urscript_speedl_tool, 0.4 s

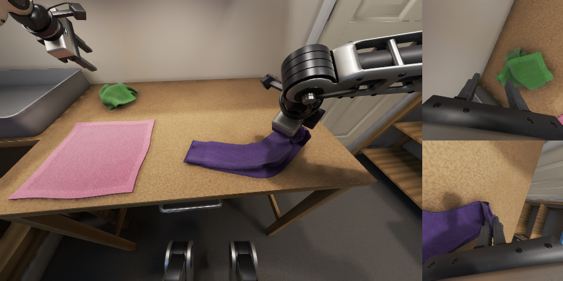R 225 258 291, 42 82 39, 60 -57 57, 5. L -409 157 523, -7 75 66, 25 66 -71, 55. Base. Head 0 47. Camera 423, 0 73 68, 100 0 0

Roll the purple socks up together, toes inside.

speedl(in_tool([-0.006, -0.088, -0.002, -0.26, 0.01, 0.00]), a=5) # right
rq_move(204) # right
speedl(in_tool([0.000, 0.000, 0.000, 0.00, 0.00, 0.00]), a=5) # left
rq_move(127) # left
set_base([0.000, 0.000, 0.000])
set_head([0.00, 0.00])
